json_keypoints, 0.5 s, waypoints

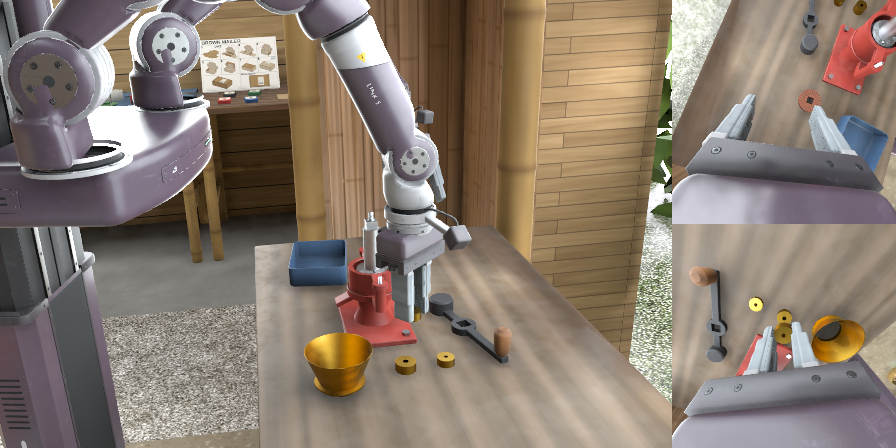R 472 -105 109, 1 0 -100, -62 -79 -1, 24. L 498 284 144, 23 -52 -82, -92 -39 -1, 76. Base. Camera 453 -956 552, -9 93 -35, 100 8 -5
{"right": {"points": [471.1, -105.4, 228.9, 485.4, -87.7, 109.1, 458.3, -122.4, 108.8]}, "left": {"points": [469.7, 346.8, 242.5, 453.1, 265.2, 143.6, 542.0, 302.6, 144.8]}, "base": [0.0, 0.0, 0.000]}

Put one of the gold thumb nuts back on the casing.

{"right": {"points": [428.9, -21.4, 269.2, 427.6, -4.7, 149.2, 430.3, -37.1, 149.1]}, "left": {"points": [469.8, 347.5, 242.3, 453.2, 265.8, 143.4, 542.1, 303.4, 144.6]}, "base": [-0.2, 0.0, 0.000]}
